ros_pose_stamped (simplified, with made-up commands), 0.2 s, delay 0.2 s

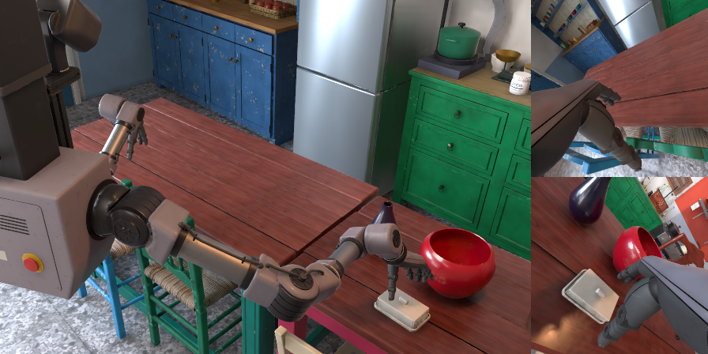R 416 -768 902, -14 -18 -97, 88 -47 -4, 96, tips 15 -11 123, 26 103 125, 5 104 126, -16 104 122, -39 101 104. L 690 174 1022, -3 2 -100, -99 -11 3, 96, tips 15 12 123, 26 -105 124, 5 -106 125, -16 -106 122, -40 -102 103. Base. Camera -720 -714 1898, 82 24 -52, 29 -96 1
right_pose: {position: {x: 0.4158, y: -0.7675, z: 0.9020}, orientation: {x: 0.850, y: 0.514, z: -0.106, w: 0.040}}
right_gripper: {position: 0.0960}
right_thumb: {thumb_x: 0.0146, thumb_y: -0.0112, thumb_z: 0.1233}
right_index: {index_x: 0.0256, index_y: 0.1027, index_z: 0.1254}
right_middle: {middle_x: 0.0050, middle_y: 0.1043, middle_z: 0.1256}
right_ring: {ring_x: -0.0159, ring_y: 0.1045, ring_z: 0.1217}
right_little: {little_x: -0.0395, little_y: 0.1009, little_z: 0.1038}
left_pose: {position: {x: 0.6904, y: 0.1737, z: 1.0217}, orientation: {x: 0.745, y: -0.667, z: -0.019, w: 0.002}}
left_gripper: {position: 0.0960}
left_thumb: {thumb_x: 0.0150, thumb_y: 0.0120, thumb_z: 0.1231}
left_index: {index_x: 0.0259, index_y: -0.1054, index_z: 0.1244}
left_middle: {middle_x: 0.0050, middle_y: -0.1062, middle_z: 0.1253}
left_ring: {ring_x: -0.0161, ring_y: -0.1063, ring_z: 0.1217}
left_little: {little_x: -0.0397, little_y: -0.1020, little_z: 0.1032}
base: {forward: 0.0000, left: 0.0000, turn_left: 0.000}

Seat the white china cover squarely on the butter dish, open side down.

finished: true
